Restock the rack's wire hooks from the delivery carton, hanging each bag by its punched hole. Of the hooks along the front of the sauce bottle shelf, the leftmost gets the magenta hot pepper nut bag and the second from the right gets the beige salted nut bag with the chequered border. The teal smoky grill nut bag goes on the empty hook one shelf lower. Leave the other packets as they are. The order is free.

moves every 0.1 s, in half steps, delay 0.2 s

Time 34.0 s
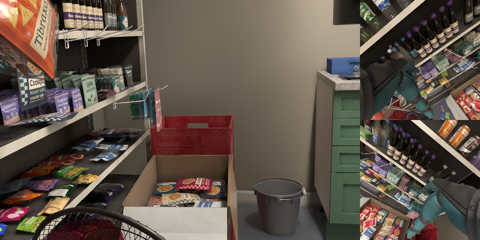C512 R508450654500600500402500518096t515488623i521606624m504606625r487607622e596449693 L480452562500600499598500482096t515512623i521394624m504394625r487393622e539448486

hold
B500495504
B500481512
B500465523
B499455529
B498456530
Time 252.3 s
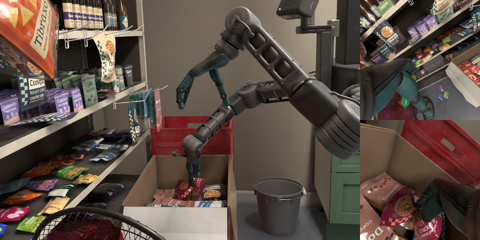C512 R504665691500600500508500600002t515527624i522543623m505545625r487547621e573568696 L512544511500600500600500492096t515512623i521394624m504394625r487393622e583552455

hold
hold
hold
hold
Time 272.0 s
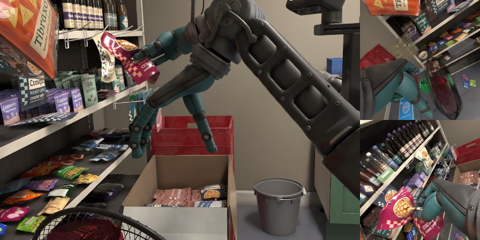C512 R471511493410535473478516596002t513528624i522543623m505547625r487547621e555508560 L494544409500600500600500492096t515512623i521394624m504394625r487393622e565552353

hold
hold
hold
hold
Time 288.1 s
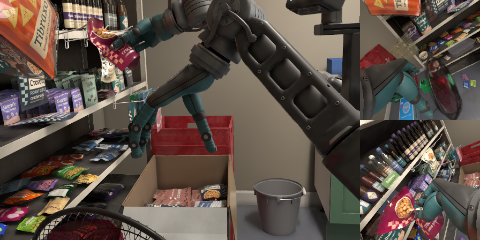C512 R459503499410535473478516596001t511528624i522542623m505547625r487547621e554509558 L494544408500600500600500492096t515512623i521394624m504394625r487393622e565552353

R506500499
R504500500
hold
hold
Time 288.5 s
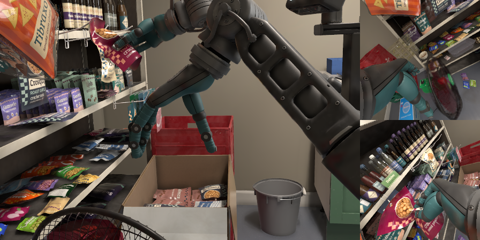C512 R460503498410535473478516596001t511528624i522542623m505547625r487547621e555508558 L494544408500600500600500492096t515512623i521394624m504394625r487393622e565552353

R500498500
hold
hold
hold
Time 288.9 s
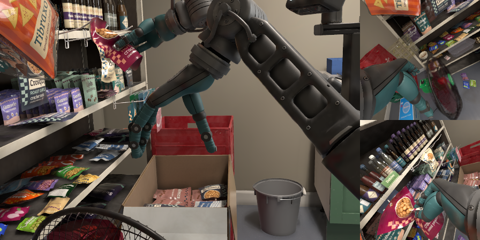C512 R460503498410535473478516596001t511528624i522542623m505547625r487547621e555508558 L494544408500600500600500492096t515512623i521394624m504394625r487393622e565552353

hold
hold
hold
hold
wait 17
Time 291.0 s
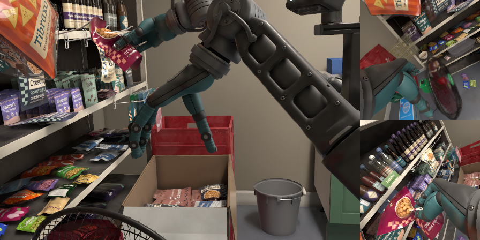C512 R460502498410535473478516596001t511528624i522542623m505547625r487547621e555508558 L494544408500600500600500492096t515512623i521394624m504394625r487393622e565552353

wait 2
R506492499497500490500
R511484498496500481500
R512478497496500477500
R511478498497500474500
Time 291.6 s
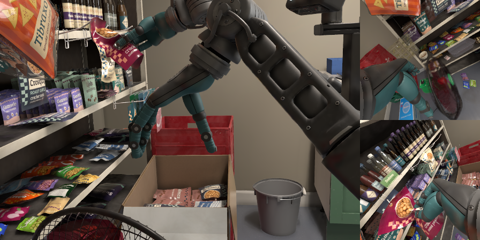C512 R461501498413541473479519596001t511528624i522542623m505547625r487547621e555507557 L494544408500600500600500492096t515512623i521394624m504394625r487393622e565552353

R511478498496500472500
R512478497495500475500
R511480498495500480500
R509484499497500483500
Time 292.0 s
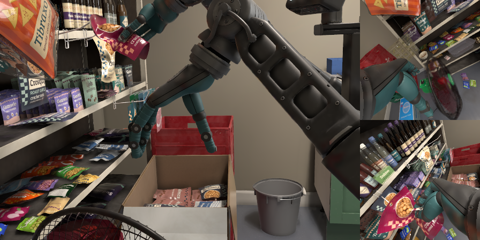C512 R464497497422556471483526595001t511528624i522542623m505547625r487547621e556505549 L494544408500600500600500492096t515512623i521394624m504394625r487393622e565552353

R504492500498500489500
hold
hold
hold
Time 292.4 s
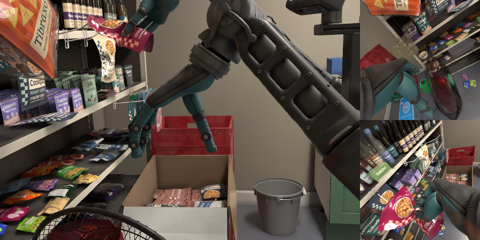C512 R465495497427562470486529595001t511528624i522542623m505547625r487547621e557504545 L494544408500600500600500492096t515512623i521394624m504394625r487393622e565552353

hold
hold
hold
hold
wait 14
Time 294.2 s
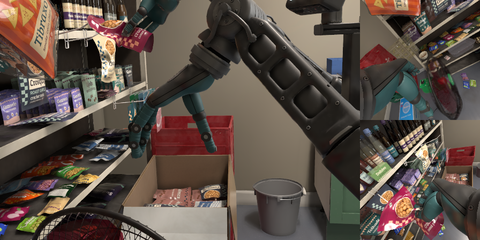C512 R465495497427561470486529595001t511528624i522542623m505547625r487547621e557504545 L494544408500600500600500492096t515512623i521394624m504394625r487393622e565552353

R498502501
R496504500
R494504501
R494504501
R494506501
R493506500
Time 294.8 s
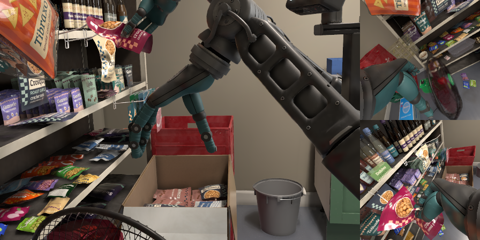C512 R465496498427561470486529595001t511528624i522542623m505547625r487547621e556504545 L494544408500600500600500492096t515512623i521394624m504394625r487393622e565552353

R493504500
R494504501
R494504501
R494504501
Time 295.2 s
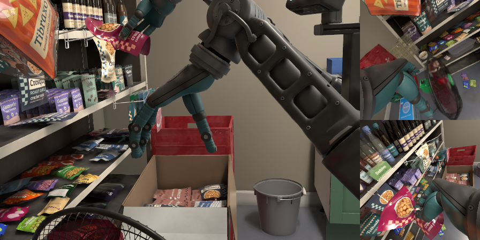C512 R463497498427562470486529595001t511528624i522542623m505547625r487547621e556505545 L494544408500600500600500492096t515512623i521394624m504394625r487393622e565552353

R494504501
R494504501
R496502500
hold
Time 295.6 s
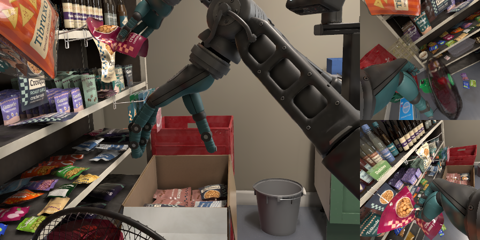C512 R462498498427561470486529595001t511528624i522542623m505547625r487547621e555506545 L494544408500600500600500492096t515512623i521394624m504394625r487393622e565552353

hold
hold
hold
hold
hold
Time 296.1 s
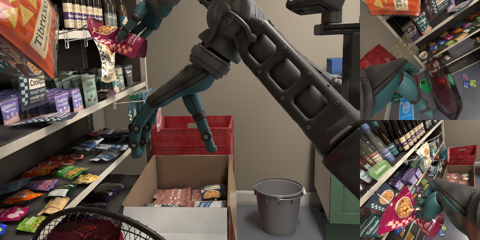C512 R461498498427561470486529595001t511528624i522542623m505547625r487547621e555506544 L494544408500600500600500492096t515512623i521394624m504394625r487393622e565552353

hold
hold
hold
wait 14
R499500498
